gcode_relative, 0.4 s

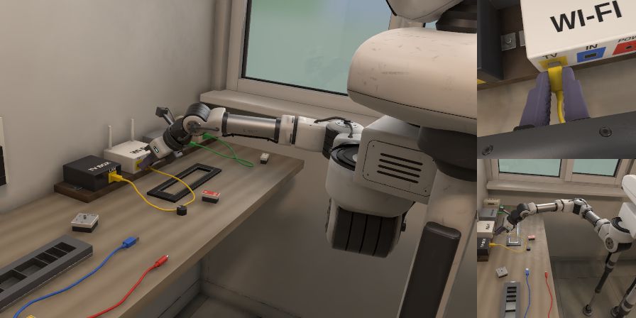R 896 -190 52, 70 7 -71, 10 -99 0, 14. Base. Camera 78 659 519, 49 -80 -35, -83 -55 8

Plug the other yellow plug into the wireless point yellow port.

G91 G1 X13.2 Y1.9 Z-0.1 A0.0 B-0.4 C-0.1 S0.0
M100 (base) -0.3 0.0 0.0
